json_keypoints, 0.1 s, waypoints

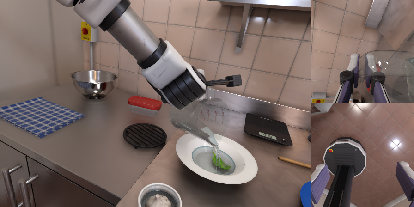R 564 -248 240, 0 0 -100, 0 -100 0, 96. L 823 333 222, 65 72 -23, 6 -35 -94, 8. Camera 513 -129 377, 33 86 -39, 94 -32 11
{"right": {"points": [564.1, -248.1, 360.1, 564.1, -190.0, 240.2, 564.2, -306.0, 240.1]}, "left": {"points": [744.9, 245.6, 249.5, 824.0, 327.6, 209.3, 822.2, 337.4, 235.6]}}

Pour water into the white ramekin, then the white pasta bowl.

{"right": {"points": [563.4, -247.9, 360.5, 563.5, -189.8, 240.6, 563.6, -305.8, 240.5]}, "left": {"points": [742.4, 261.0, 259.0, 821.7, 340.6, 215.6, 820.2, 349.5, 233.8]}}
